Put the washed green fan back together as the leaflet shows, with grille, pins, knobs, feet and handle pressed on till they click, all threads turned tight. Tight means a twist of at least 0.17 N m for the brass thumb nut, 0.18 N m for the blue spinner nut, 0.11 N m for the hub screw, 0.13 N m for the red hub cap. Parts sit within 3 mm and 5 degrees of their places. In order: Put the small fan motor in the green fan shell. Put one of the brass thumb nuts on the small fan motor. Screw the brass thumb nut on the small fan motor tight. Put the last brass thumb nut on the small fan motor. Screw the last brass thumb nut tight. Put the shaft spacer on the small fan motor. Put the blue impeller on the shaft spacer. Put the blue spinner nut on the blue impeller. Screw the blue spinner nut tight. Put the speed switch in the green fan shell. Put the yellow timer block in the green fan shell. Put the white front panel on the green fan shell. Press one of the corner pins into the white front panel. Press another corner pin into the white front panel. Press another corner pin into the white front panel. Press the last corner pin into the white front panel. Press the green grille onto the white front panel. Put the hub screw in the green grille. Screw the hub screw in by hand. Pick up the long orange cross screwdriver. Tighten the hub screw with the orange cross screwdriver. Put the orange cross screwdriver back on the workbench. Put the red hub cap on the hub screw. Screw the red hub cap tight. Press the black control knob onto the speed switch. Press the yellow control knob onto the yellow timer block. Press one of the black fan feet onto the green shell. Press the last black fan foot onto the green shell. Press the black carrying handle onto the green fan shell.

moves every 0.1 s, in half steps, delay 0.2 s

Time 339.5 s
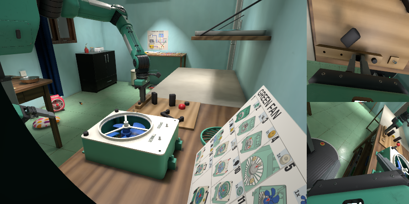C522 R401573377528557578578439517110e296560352 L483588478500600500467500406014e443472537

L523454436
L534464412500500500500e552514462
L539474401e564520447
L539478399
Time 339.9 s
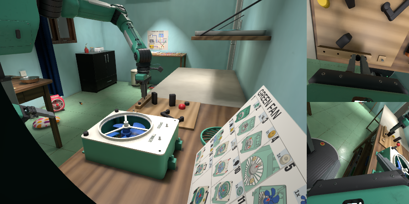C522 R401573377528557578578439517110e296560352 L488578464500600500467500406014e448473533

L535482400
L537480400
L539480399
L539478399
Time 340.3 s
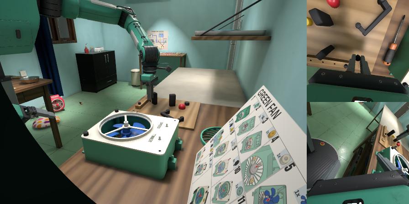C522 R401573377528557578578439517110e296560352 L496575445500600500467500406014e461478520

L537478398e555512419
L537480398
L537480398
L539480399
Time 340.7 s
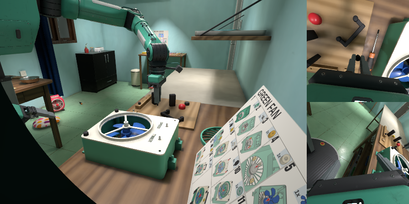C522 R401573377528557578578439517110e296560352 L505571424500600500467500406014e473481503

L539480401
L537480400e533506405
L536484404e530502402
L526500426
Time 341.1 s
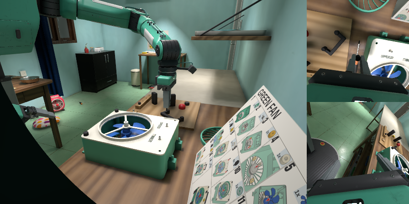C522 R401573377528557578578439517110e296560352 L514567402500600500467500406014e481483484

L516516455
L505516481
L502506494
hold
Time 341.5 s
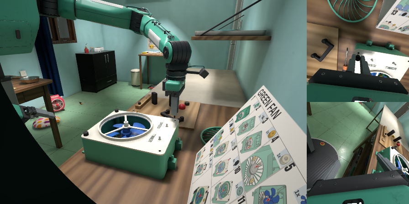C522 R401573377528557578578439517110e296560352 L518569391500600500467500406014e483485472

hold
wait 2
L498500499
L498504499
L498506499
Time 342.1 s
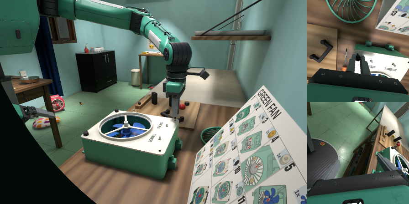C522 R401573377528557578578439517110e296560352 L519570391500600500467500406014e483486472

L498508499
L498508499
L498508499
L498508499
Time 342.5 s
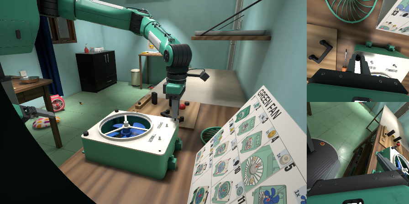C522 R401573377528557578578439517110e296560352 L519572391500600500467500406014e483487471

L498512499
L498514499
L498514499
L498512499
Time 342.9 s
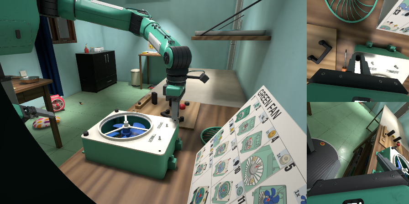C522 R401573377528557578577439517110e296560352 L519573391500600500467500406014e483488471

L498516499
L498518499
L498522499
L498518499
